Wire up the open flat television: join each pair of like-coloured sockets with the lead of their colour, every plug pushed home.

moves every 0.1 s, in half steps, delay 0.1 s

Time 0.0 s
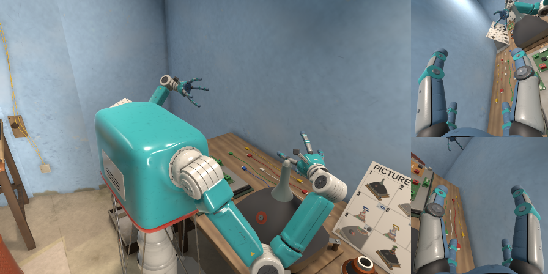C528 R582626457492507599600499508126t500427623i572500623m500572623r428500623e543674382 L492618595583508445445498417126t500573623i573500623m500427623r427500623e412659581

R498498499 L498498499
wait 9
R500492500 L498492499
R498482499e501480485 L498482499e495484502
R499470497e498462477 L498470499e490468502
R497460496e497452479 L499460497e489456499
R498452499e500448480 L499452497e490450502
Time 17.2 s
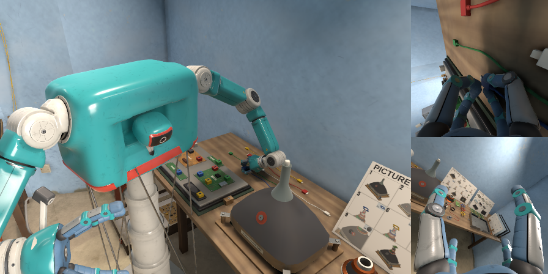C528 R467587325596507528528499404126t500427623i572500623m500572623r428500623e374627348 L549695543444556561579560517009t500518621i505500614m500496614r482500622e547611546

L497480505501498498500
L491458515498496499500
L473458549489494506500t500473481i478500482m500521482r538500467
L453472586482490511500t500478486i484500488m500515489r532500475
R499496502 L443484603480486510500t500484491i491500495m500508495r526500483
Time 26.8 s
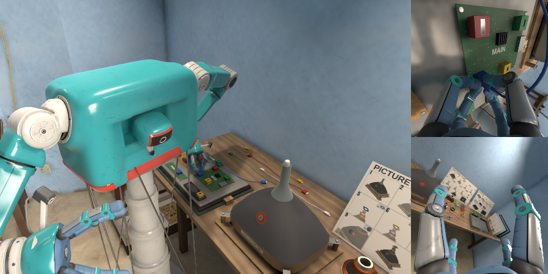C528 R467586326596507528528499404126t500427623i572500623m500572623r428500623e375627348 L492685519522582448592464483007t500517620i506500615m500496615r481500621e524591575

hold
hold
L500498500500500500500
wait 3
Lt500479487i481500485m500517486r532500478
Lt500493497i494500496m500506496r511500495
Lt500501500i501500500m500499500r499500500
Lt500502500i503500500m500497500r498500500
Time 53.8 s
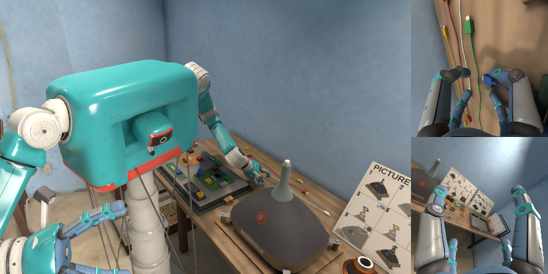C528 R468586326596507528528499404126t500427623i572500623m500572623r428500623e375627348 L564692515564569532488551415048t500532624i529500623m500471623r463500624e501630559

L461478475t500497499r507500500e488506497
L488492492500500500500r509500499e496502498
Le498500499
Lt500499500
L503500504
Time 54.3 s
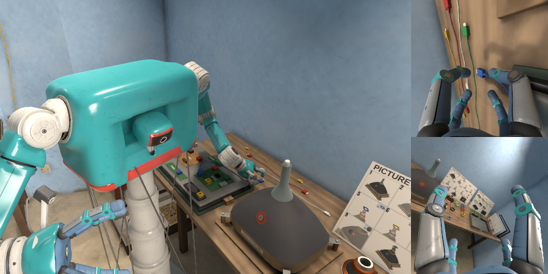C528 R468586326596507528528499404126t500427623i572500623m500572623r428500623e375627348 L559689512564569532488551415045t500529623i529500623m500471623r470500623e499631559

L513504510499494502500
L523510517499490502500
L531516519500488500500
L535518521500488500500
L525516516
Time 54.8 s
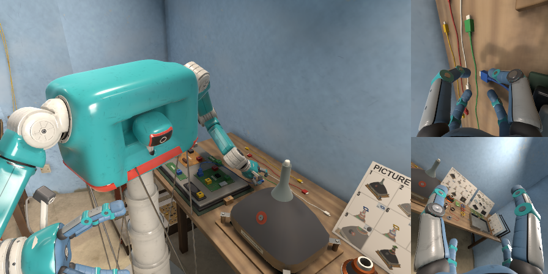C528 R468586326596507528528499404126t500427623i572500623m500572623r428500623e375627348 L565693516561570537495550414044t500529623i529500623m500471623r471500623e501632557

L513514510
L506508505500500500500
hold
hold
Lt500502501
L499502502t500503501
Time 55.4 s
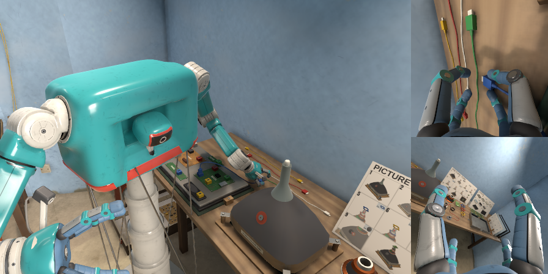C528 R467586325596507528528499404126t500427623i572500623m500572623r428500623e375627348 L567695518561570538496550414043t500527622i529500623m500471623r473500623e502633557

L498502504r498500501
Lt500504501
hold
Lr497500501
Lt500504502
Lt500499501i496500500m500503500r502500501
Lt500490501i488500500m500511501r511500501
L498504504t500489500i488500500m500511500r512500500
L499506502t500489500i488500500m500512500r512500500
L498506499t500494496i490500495m500509495r510500494
L500508500t500481488i475500482m500525483r528500481e507502499
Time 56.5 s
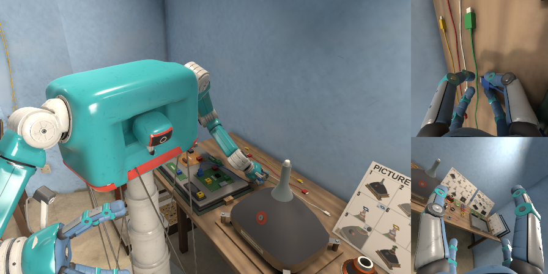C528 R467586326596507528528499404126t500427623i572500623m500572623r428500623e375627348 L567695518561570538496551414023t500519624i517500624m500483623r480500625e501633556

L500510500t500471477i465500467m500535468r540500463
Lt500469476i470500470m500530471r541500462
Lt500470477i476500478m500525477
Lm500525478
hold
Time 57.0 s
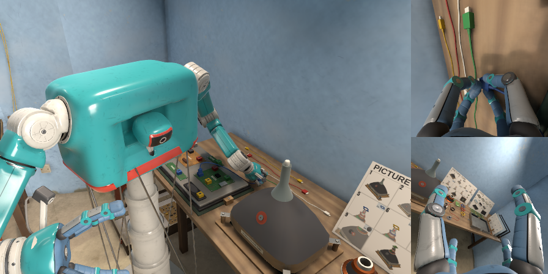C528 R467586326596507528528499404126t500427623i572500623m500572623r428500623e375627348 L567696518561570538496551414010t500517621i503500615m500494615r482500622e502633557

hold
L496480503496502503500
L495460506493508506500
L494466513484520510500t500473481i479500481m500523481r539500467
L488484516475532519500t500478486i485500488m500517488r534500476e505422569
L484494515473536525500t500484491i491500494m500510494r527500484e517408568
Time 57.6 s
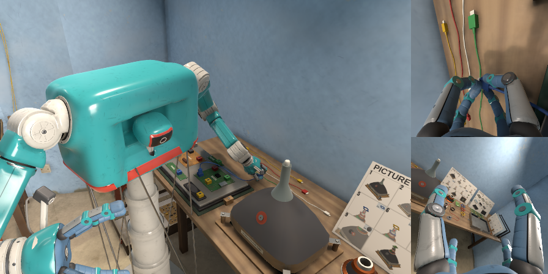C528 R467586326596507528528499404126t500427623i572500623m500572623r428500623e375627348 L565691520558579521479540411010t500517621i503500615m500494615r482500622e502622567

L482498511473536529500t500486492i495500496m500507496r524500486e528404557
L477498516475534535500t500488494i496500497m500506497r522500487
L473496520475532539500t500484491i491500494m500511493r527500483
L467492518476528542500t500485492i493500495m500509494r524500485
L458488514476524542500t500481489i489500492m500513491r529500481
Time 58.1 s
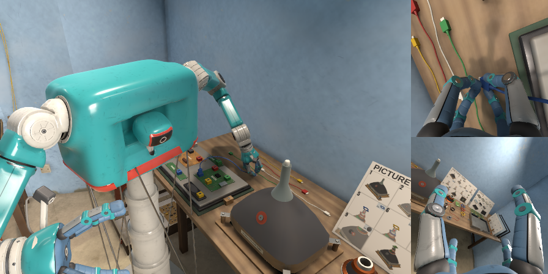C528 R468586326596507528528499404126t500427623i572500623m500572623r428500623e375627348 L557691523529595486444505417012t500518622i505500616m500493616r481500622e515593579

L443484509474520541500t500485492i493500496m500509495r524500486e587388483
L434478509473514538500t500481489i489500492m500513491r528500481
L454476514482504525500t500485492i493500496m500508495r524500486
L476478518490496513500t500481489i489500492m500513491r528500481
L479480517492494507500t500487493i495500497m500506496r522500488
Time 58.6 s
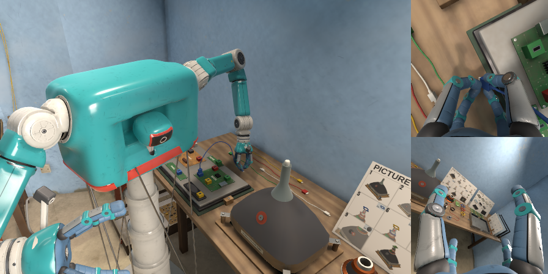C528 R468586326596507528528499404126t500427623i572500623m500572623r428500623e375627348 L544686526501594466439474425012t500518622i504500616m500493616r482500622e533569572

L480480515495494506500e538464471
Re501504498 L479480517495494506500e542464462
L485478517493494506500t500486493m500507496e535468468
L462466524487488514500
L426446531480480524500
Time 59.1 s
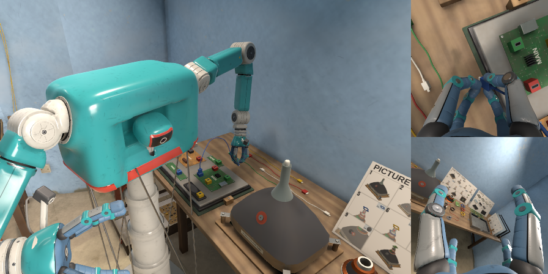C528 R468586325596507528528499404126t500427623i572500623m500572623r428500623e375627348 L538679531497591459447464423013t500518622i505500616m500493617r481500622e542559564

L402432534476472528500
L400428530474466528500
L404438526475462526500t500483490i491500493m500511492r526500483
L410450522476456522500t500479488i487500490m500516489r530500479
L413466510480454519500t500476485i483500486m500519485r534500474
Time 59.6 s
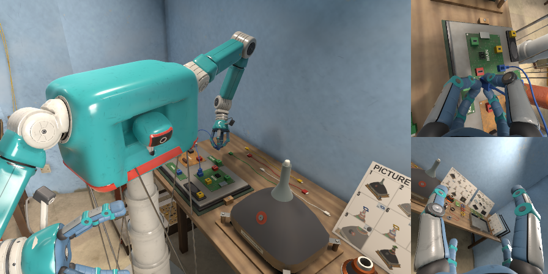C528 R468586326596507528528499404126t500427623i572500623m500572623r428500623e375627348 L512662538494578437486437423012t500518622i504500615m500493616r482500622e540553564

L412482499481454517500t500482490i490500493m500512492r527500483
L414498491483452518500t500487494i496500498m500506497r522500488
L416508485484452519500
L418516477486454520500t500487493i496500497
L418522473487454523500
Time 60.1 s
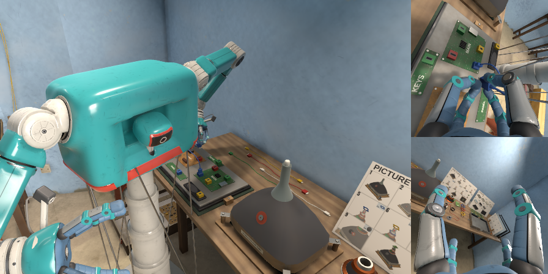C528 R468586326596507528528499404126t500427623i572500623m500572623r428500623e375627348 L489662535513567427531427438013t500519622i505500616m500493617r482500622e527569576

L422528468488454525500
L425532467490454526500
L430534465489454528500
L437534464491456529500
L450532470491458529500
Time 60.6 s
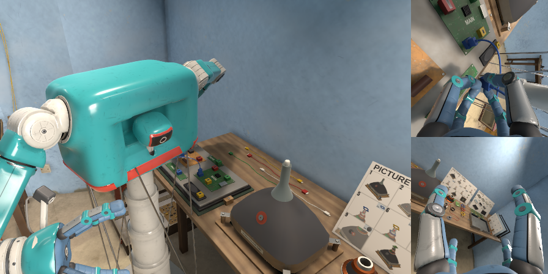C528 R467586326596507528528499404126t500427623i572500623m500572623r428500623e375627348 L470671526529565430569435468013t500518622i505500616m500493617r482500622e506589582

L461532475491456529500e449552496
L475526484494462526500
L486518491495470520500
L495510497497482512500
hold
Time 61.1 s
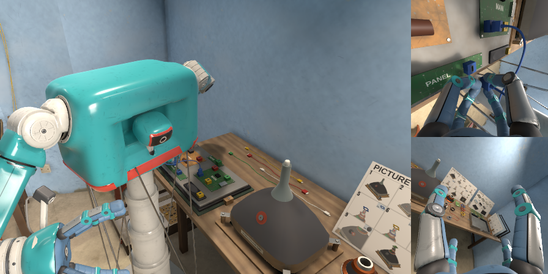C528 R467586326596507528528499404126t500427623i572500623m500572623r428500623e375627348 L464678522536568436587451497013t500518622i505500616m500493617r482500622e496598581

hold
hold
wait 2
L504500500502500501500
L508504502506502501500
L507504503506502501500
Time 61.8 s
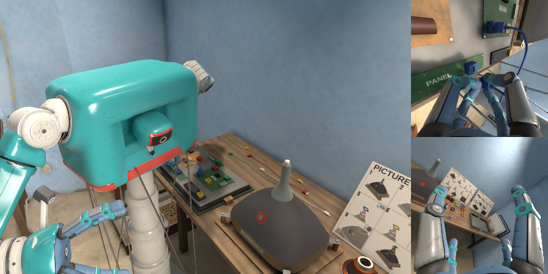C528 R467586326596507528528499404126t500427623i572500623m500572623r428500623e375627348 L465678522536569437587451496013t500518622i505500616m500493617r482500622e497598581

L505504503504502502500
L507504503505502503500
L507504503506502501500
L507504503506502501500
L507504503
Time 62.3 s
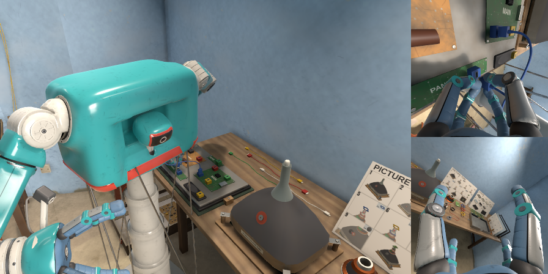C528 R468586326596507528528499404126t500427623i572500623m500572623r428500623e375627348 L466680523534573440588453492013t500518622i505500616m500493617r482500622e499597582

L507504503504500500500
L505504503506502501500
L503502499
L502502496
L501502494
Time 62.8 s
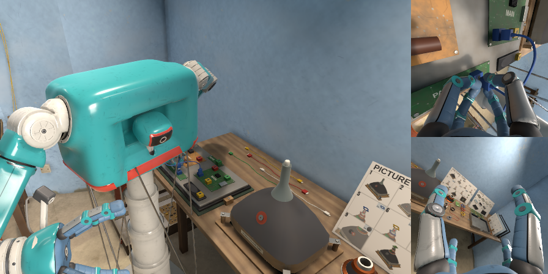C528 R468586326596507528528499404126t500427623i572500623m500572623r428500623e375627348 L468682523533575442588453490013t500518622i505500616m500493617r482500622e500597581

L501502494
L498502495
L498502495
L500502496
L500502496
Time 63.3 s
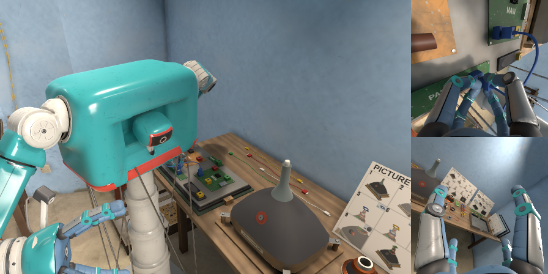C528 R467586326596507528528499404126t500427623i572500623m500572623r428500623e375627348 L468683522533575442588453489013t500518622i505500616m500493617r482500622e499598581

L500504496
L499504493
L499504493t500484491i493500495m500509494r524501486
L499498502t500478487i487500490m500516488r529501480
L500496504r529501481
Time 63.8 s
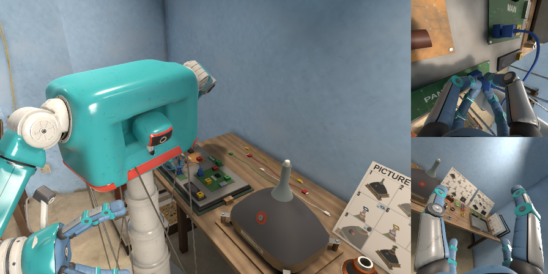C528 R468586326596507528528499404126t500427623i572500623m500572623r428500623e375627348 L468683521533575442588453490013t500519622i504500615m500493616r483500622e499599581

Lm500515489r528501481
Lr529501481
Lr529501481
Lr529501481
Lt500483491i493500496m500509495r523502487
L502500501500502500500t500485492i496500497m500506496r520502489
L499500502r520502489
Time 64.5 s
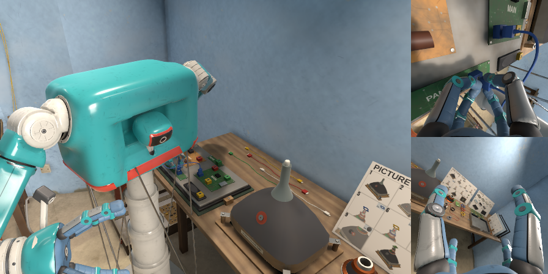C528 R467586326596507528528499404126t500427623i572500623m500572623r428500623e375627348 L468683521533575442588453489012t500519622i504500616m500493616r482500622e499599581

Lt500484492i494500496m500508495r522502488
L496500503t500480489i489500492m500513491r527502483
L498500504t500477486i485500488m500517487r531502478
L501502503t500474482i482500484m500521483r535502473
L504502502t500472480i479500481m500524480r538502468
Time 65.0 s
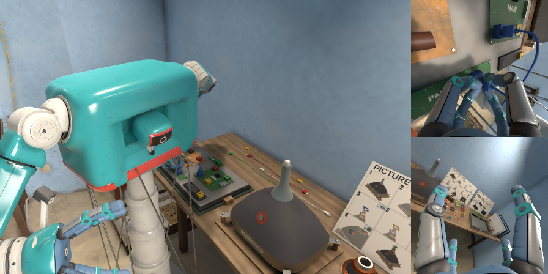C528 R468586326596507528528499404126t500427623i572500623m500572623r428500623e375627348 L467683522532575442588453489012t500518622i503500615m500493616r482500622e499599581

Lt500470477i477500477m500526476r540501463
Lt500471478r541501463
L500502500m500526477r541501463
L500504500500502500500t500472479r541501463
L499504502
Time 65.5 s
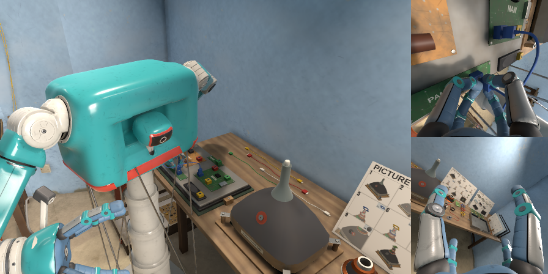C528 R468586326596507528528499404126t500427623i572500623m500572623r428500623e375627348 L468684522532574442588453489010t500517620i502500614m500494615r482500622e500599581

hold
hold
L500506500502502501500
L500508500503504499500
L500510500503504499500
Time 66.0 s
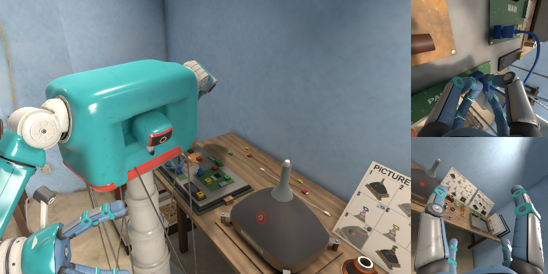C528 R468586326596507528528499404126t500427623i572500623m500572623r428500623e375627348 L468684522532574441587453487010t500516620i502500614m500494615r482500622e500599581

L498514499
L500514500503504499500
L501512498t500473481r541501463
L499514497
L499516497t500472480
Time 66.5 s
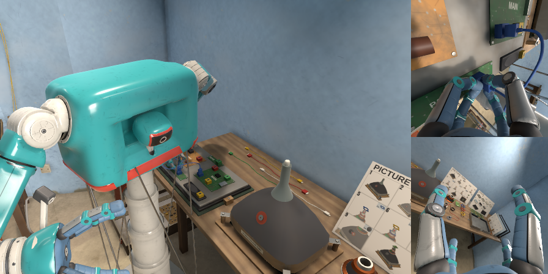C528 R467586325596507528528499404126t500427623i572500623m500572623r428500623e375627348 L468685522531574441586452485009t500516620i502500614m500494615r481500622e500600580

hold
hold
L499508497504502502500
L499502497
hold
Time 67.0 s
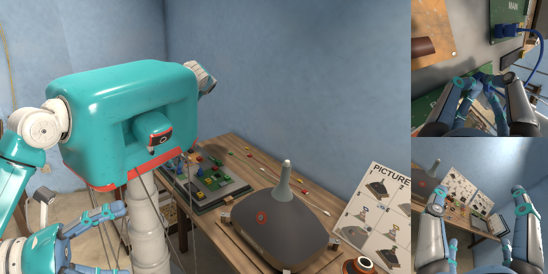C528 R468586326596507528528499404126t500427623i572500623m500572623r428500623e375627348 L468685522531575441586452485009t500516620i502500614m500494615r481500622e500599581

hold
L500498500500500500500
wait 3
L500498500
hold
Lm500525477
Li479500477m500524477
Lt500474481i480500479m500523479r541500464
Lt500486492i490500491m500511491r524500486
Lt500501500i502500500m500498501r501500500
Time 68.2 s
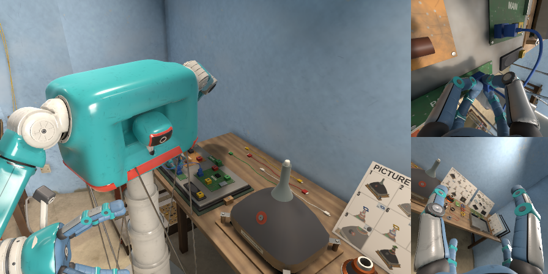C528 R468586326596507528528499404126t500427623i572500623m500572623r428500623e375627348 L468685522531575441586452484010t500516620i502500614m500493615r481500622e500599581

Lt500502500i504500500m500496501r499500500
Lt500502500i506500501m500495501r498500500
Lt500502500i505500501m500496500
Lr499500500
L497484501m500499500r500500499
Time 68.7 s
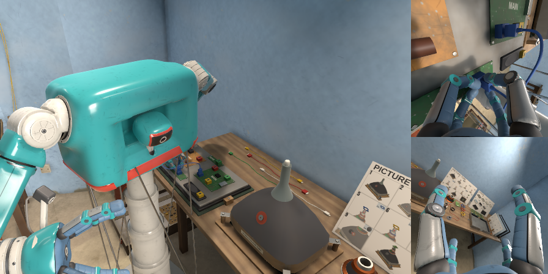C528 R468586326596507528528499404126t500427623i572500623m500572623r428500623e375627348 L468685522531575441586452484020t500520621i508500615m500487616r477500623e500599581

L491464509i499500500r500500499
L483438518502502501500i499500500m500501500
L479418526503504499500t500501500i507500503m500496502r499500500
L475414539504506497500t500502502i513500506m500492505r498500501
L471418553504508497500t500503502i514500506m500490506r498500501e522454506
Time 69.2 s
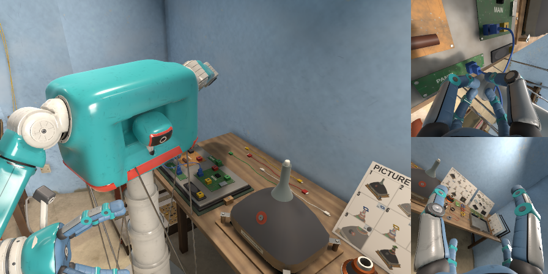C528 R468586326596507528528499404126t500427623i572500623m500572623r428500623e375627348 L463668528529576442586452481024t500521621i513500618m500484618r477500622e502587584

L475436553500502500500t500503502i511500505m500492505e527478499
L485456546496494503500i507500503m500494503e514492498
L492474532495492502500t500502500m500497501r499500500e505502498
L498488514t500501500
L501498503500498500500
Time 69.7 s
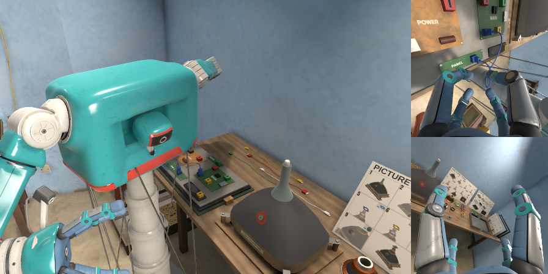C528 R467586326596507528528499404126t500427623i572500623m500572623r428500623e375627348 L459657538530575441586452484036t500525623i524500623m500475623r475500623e506584584

Li501500500
Lt500502500i502500500m500498500r499500500
L509500500503504495500t500503500i503500500r498500500
L524504500504512486500m500498500
L547510500508520477500
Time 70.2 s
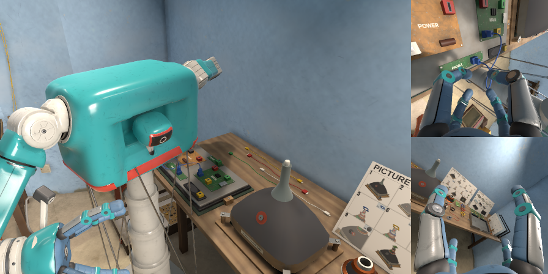C528 R467586326596507528528499404126t500427623i572500623m500572623r428500623e375627348 L462658538532575442583449479040t500527623i526500623m500474623r474500623e507583583

L568514501512528470500
L581518501516534466500
L583518497517534464500
L584520495515534463500
L582520494515532463500
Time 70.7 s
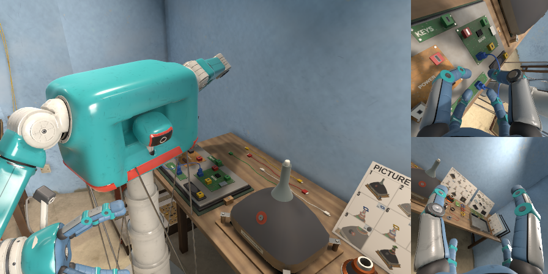C528 R468586326596507528528499404126t500427623i572500623m500572623r428500623e375627348 L483663538537572441553431450041t500528623i527500623m500473623r473500623e518579580

L581518492517532464500
L583518488517532464500
L583518488517532464500
L583518488518532462500
L582518485520532463500
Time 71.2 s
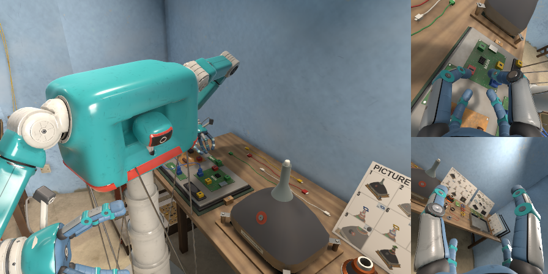C528 R468586326596507528528499404126t500427623i572500623m500572623r428500623e375627348 L507669535543567440508431428041t500528623i527500623m500473623r473500623e527576576

L581516483519532465500
L581516483520532463500
L582516481520530463500
L582516481520530463500
L580514480520530463500
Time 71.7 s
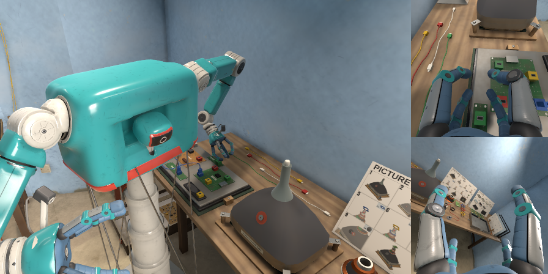C528 R468586326596507528528499404126t500427623i572500623m500572623r428500623e375627348 L529674529548563438463450421041t500528623i527500623m500473623r473500623e533575573

L579514482521530464500
L580514480521530464500
L578514479521530464500
L576514478523530465500
L575512477523528465500
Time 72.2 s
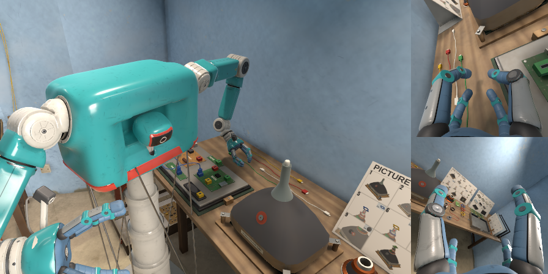C528 R468586326596507528528499404126t500427623i572500623m500572623r428500623e375627348 L551678524550558436430485431041t500528623i527500623m500473623r473500623e537577570

L573512477523528465500
L570512478523528465500
L567512479524528463500
L561514478526530464500e517522483
L557516478525530465500
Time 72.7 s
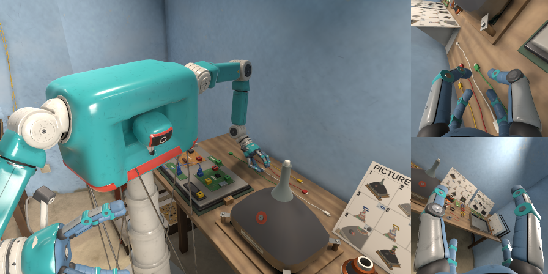C528 R468586326596507528528499404126t500427623i572500623m500572623r428500623e375627348 L571682517552555435415527454041t500528623i527500623m500473623r473500623e540582567

L550518479526528468500
L540520481527530466500
L527516484524526472500
L517512488518520480500
L508508493510512487500
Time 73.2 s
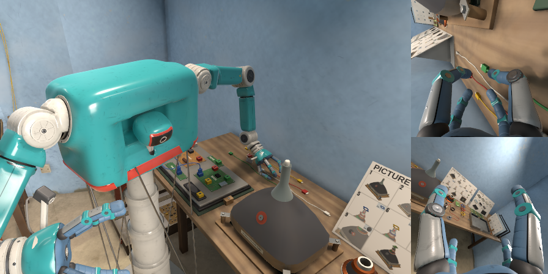C528 R468586326596507528528499404126t500427623i572500623m500572623r428500623e375627348 L580688513551556435419557485041t500528623i527500623m500473623r473500623e542588564

hold
hold
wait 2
L511504490500506500500
L522512477502510501500
L528518464501512503500
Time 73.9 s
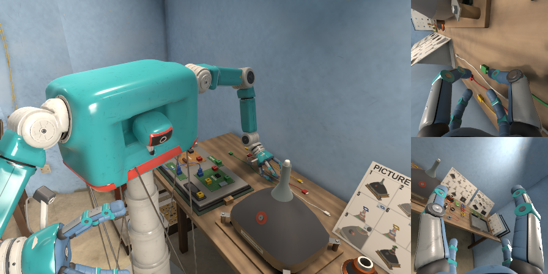C528 R467586326596507528528499404126t500427623i572500623m500572623r428500623e375627348 L583689511549556433420559490041t500528623i527500623m500473623r473500623e543591562

L529520463499510502500
L521522470500506500500
L510520483
L503510493
hold
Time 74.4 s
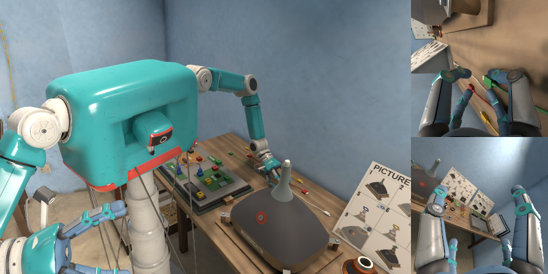C528 R467586326596507528528499404126t500427623i572500623m500572623r428500623e375627348 L588695503545556430419559495040t500527622i527500623m500473623r475500622e545597557

Lt500501501r497500501
hold
Lt500498501i496500500m500503500r501500501
L497504501t500490501i489500500m500511500r510500501
Lt500489500i489500500m500511500
L497506501t500489500i488500500m500512500r511500500
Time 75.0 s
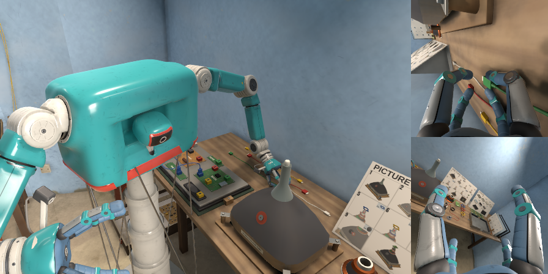C528 R468586326596507528528499404126t500427623i572500623m500572623r428500623e375627348 L588695503545557431419558496026t500519624i520500623m500480623r481500624e545597557

L497504501t500494496i491500496m500508496r509500495
L497506501t500481487i476500483m500524483r527500481
L498508499t500471476i466500467m500534467r539500463
Lt500468474i470500469m500530469r539500461
Lt500469476i475500476m500526476r539500462
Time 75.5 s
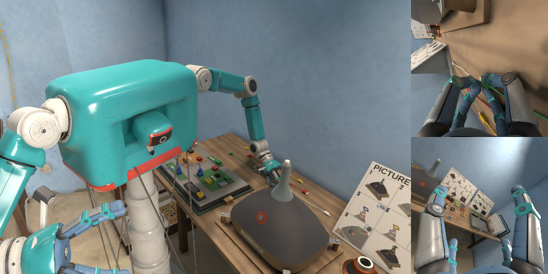C528 R467586326596507528528499404126t500427623i572500623m500572623r428500623e375627348 L588696503545556431419559496009t500517621i504500615m500495615r484500622e545598557

Lt500471477i476500477m500525477
Lr539500461
hold
hold
L495480502496502503500
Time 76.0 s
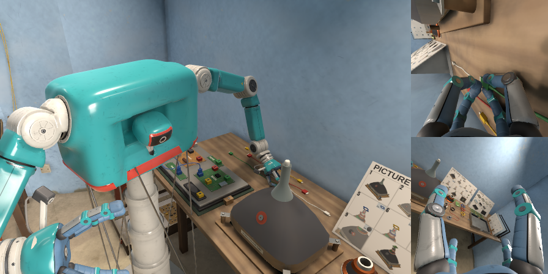C528 R467586326596507528528499404126t500427623i572500623m500572623r428500623e375627348 L588696503545556431419559496009t500517621i504500615m500495615r484500622e545598557

L492454503499506506500
L482444505509514518500t500473481i478500480m500523480r538500465
L462450506522520528500t500478486i484500487m500518487r533500474
L449462505531518532500t500484491i490500494m500511493r526500482
L441472503537514530500t500483491i489500493m500512493r527500481
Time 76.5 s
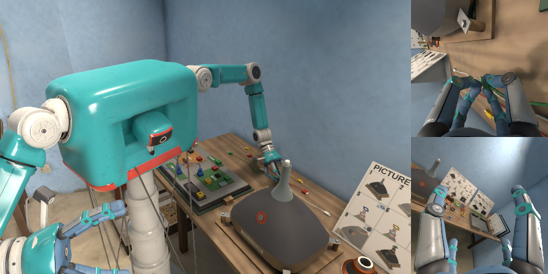C528 R468586326596507528528499404126t500427623i572500623m500572623r428500623e375627348 L580685505524573436410542513009t500516621i504500615m500494616r483500622e549579559

L435478503540510528500i490500493m500512492
L429480500544506525500t500486493i493500495m500509494r524500485
L426482498544502523500t500482490i488500492m500513491r528500481
L422482497544500523500t500482490i489500492m500512491r527500481
L421482498546500524500t500486493i493500496m500508495r522500486
